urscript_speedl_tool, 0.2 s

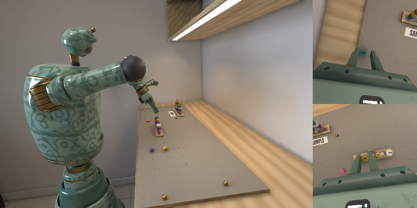R -22 264 886, 48 88 5, 10 0 -100, 22. L -52 332 1339, 48 88 5, 10 0 -100, 33. Base. Camera 391, -2 25 97, 100 8 0

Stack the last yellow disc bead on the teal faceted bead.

speedl(in_tool([-0.018, 0.000, 0.032, 0.00, 0.00, 0.00]), a=5) # right
rq_move(216) # right
speedl(in_tool([-0.025, 0.002, 0.060, 0.00, 0.00, 0.00]), a=5) # left
rq_move(178) # left
set_base([0.000, 0.000, 0.00])
